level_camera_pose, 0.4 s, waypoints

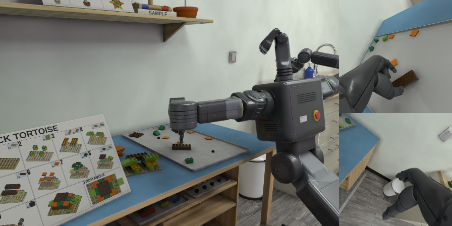R 677 251 1691, 0 100 0, -58 0 81, 96, tips 15 -12 123, 21 106 124, 4 106 125, -13 107 122, -28 104 102. L 62 457 1365, 0 100 0, -10 0 -100, 27, tips 15 -17 124, 15 -76 125, 6 -43 74, -10 -40 66, -21 -39 59. Base. Camera 1254, 0 23 97, 100 0 0
R669563673500600500442500581096t500500500i500500500m500500500r500500500l500500500 L515614591500600500490500400027t500500500i500500500m500500500r500500500l500500500 B500500500

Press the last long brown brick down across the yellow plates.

L515615591500600500490500400027
